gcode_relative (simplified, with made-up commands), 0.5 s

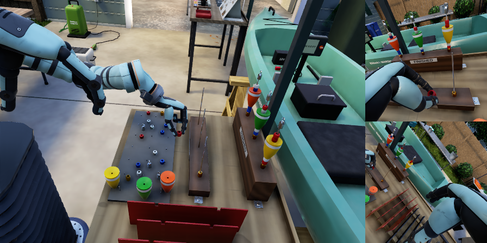R 408 -229 446, 0 0 -100, 100 0 0, 81, tips 13 -10 103, 18 89 104, 3 90 105. L 610 26 162, 17 -47 -87, -94 -34 1, 4, tips 13 -26 104, 14 -48 106, 6 -38 53. Base. Camera 515 -477 616, 15 76 -63, 99 -14 7

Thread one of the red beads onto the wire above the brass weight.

T1 G91 G1 X0.0 Y-0.8 Z-0.1
T2 G91 G1 X53.6 Y-40.7 Z47.7 A0.0 B0.0 C0.0 S0.0
